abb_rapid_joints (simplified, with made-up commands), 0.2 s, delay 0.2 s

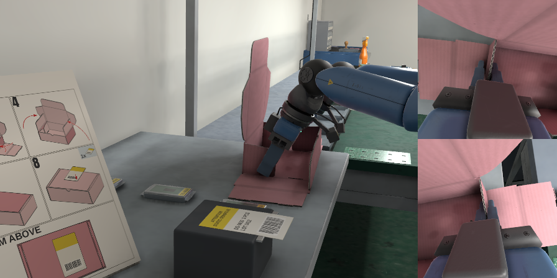R joints -8 -5 98 1 -53 -2, 540 -150 28, 63 10 -77, 16 -99 0, 7. L joints -25 0 98 -13 -76 33, 496 79 23, 42 5 -90, 12 -99 0, 18. Torso joints 739. Base. Camera 158 1086 358, 41 -87 -25, -90 -43 2
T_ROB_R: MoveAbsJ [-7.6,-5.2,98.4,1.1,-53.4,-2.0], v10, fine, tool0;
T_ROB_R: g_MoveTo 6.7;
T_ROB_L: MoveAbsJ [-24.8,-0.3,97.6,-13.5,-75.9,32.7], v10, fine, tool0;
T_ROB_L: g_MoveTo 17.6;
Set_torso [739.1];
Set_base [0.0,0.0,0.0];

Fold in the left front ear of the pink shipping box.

T_ROB_R: MoveAbsJ [-7.6,-5.0,97.0,0.9,-52.2,-1.4], v30, fine, tool0;
T_ROB_R: g_MoveTo 4.8;
T_ROB_L: MoveAbsJ [-24.3,-3.7,110.0,-9.3,-85.5,30.2], v300, fine, tool0;
T_ROB_L: g_MoveTo 14.6;
Set_base [0.2,0.0,0.0];
